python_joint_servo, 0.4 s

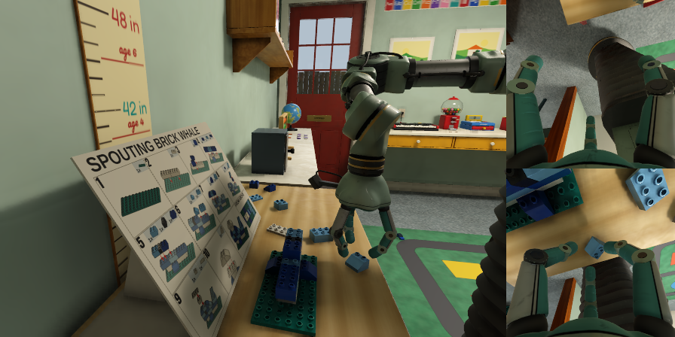R joints 92 27 -110 105 -118 84 26, 470 -109 51, 0 0 -100, -89 -46 0, 46, tips 0 -31 147, 27 15 146, -27 15 147. L joints 106 31 -71 123 -110 131 -34, 345 113 325, 0 0 -100, 10 -100 0, 142, tips 0 82 147, 71 -41 147, -71 -41 147. Torso joints 316. Base. Camera 676 350 334, -1 -96 -27, -100 1 0
right.servo_j([1.608, 0.475, -1.925, 1.824, -2.055, 1.464, 0.452])
right.gripper.move(0.046)
right.move_thumb(0.000, -0.031, 0.147)
right.move_index(0.027, 0.015, 0.146)
right.move_middle(-0.027, 0.015, 0.147)
left.servo_j([1.858, 0.540, -1.239, 2.154, -1.922, 2.285, -0.587])
left.gripper.move(0.142)
left.move_thumb(0.000, 0.082, 0.147)
left.move_index(0.071, -0.041, 0.147)
left.move_middle(-0.071, -0.041, 0.147)
torso.move(0.316)
base.move(0.000, 0.000, 0.000)

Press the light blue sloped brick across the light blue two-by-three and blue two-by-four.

right.servo_j([1.582, 0.470, -1.932, 1.807, -2.071, 1.446, 0.454])
right.move_index(0.027, 0.016, 0.147)
